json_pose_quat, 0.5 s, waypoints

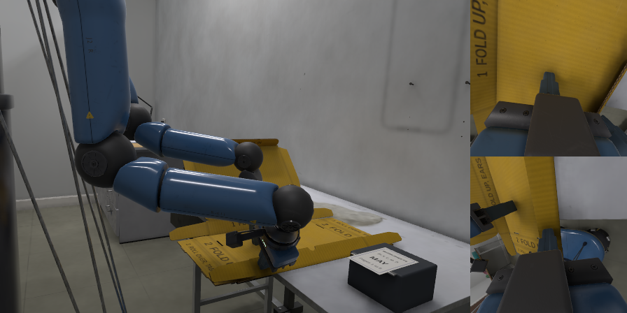R 404 -246 748, 23 61 -75, 3 -78 -63, 0. L 473 -107 738, 20 2 -98, 5 -100 -1, 0. Base. Camera -4 -827 1087, 48 86 -15, 88 -48 4
{"right": {"position": [0.404, -0.246, 0.748], "rotation": [0.331, -0.936, 0.023, -0.115], "gripper": 0.000}, "left": {"position": [0.473, -0.107, 0.738], "rotation": [0.007, -0.994, -0.024, -0.102], "gripper": 0.000}, "base": [0.000, 0.000, 0.000]}

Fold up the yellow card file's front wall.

{"right": {"position": [0.420, -0.259, 0.765], "rotation": [0.339, -0.934, 0.025, -0.112]}, "left": {"position": [0.470, -0.109, 0.726], "rotation": [0.002, -0.995, -0.025, -0.097]}, "base": [0.000, 0.000, 0.001]}
